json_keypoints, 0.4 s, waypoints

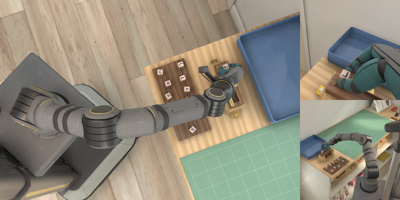R 534 -323 113, 25 43 -87, 87 -49 1, 7, tips 13 25 104, 13 51 105, 5 38 53. Base. Camera 162 -346 1319, 11 11 -99, 66 -75 -1
{"arm": {"points": [504.0, -375.3, 217.3, 522.3, -316.9, 113.2, 545.6, -329.9, 113.4], "thumb": [12.9, 25.5, 104.1], "index": [13.0, 51.2, 105.3], "middle": [5.2, 38.3, 52.8]}, "base": [0.0, 0.0, 0.000]}

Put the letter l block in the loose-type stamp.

{"arm": {"points": [504.2, -373.8, 202.5, 526.1, -317.7, 98.2, 543.5, -327.5, 98.5], "thumb": [13.9, 36.0, 101.2], "index": [14.7, 41.5, 102.3], "middle": [5.2, 37.8, 53.5]}, "base": [0.1, 0.0, 0.000]}
